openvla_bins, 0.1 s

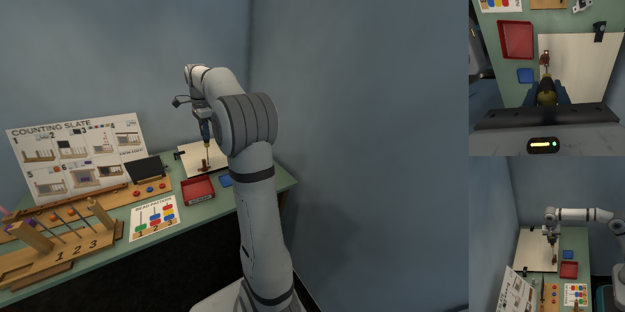R -125 -91 661, 1 82 58, -49 -50 71, 31. Base. Camera 515, 0 -82 -58

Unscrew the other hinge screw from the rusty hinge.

128 128 128 128 163 153 1 128 128 128
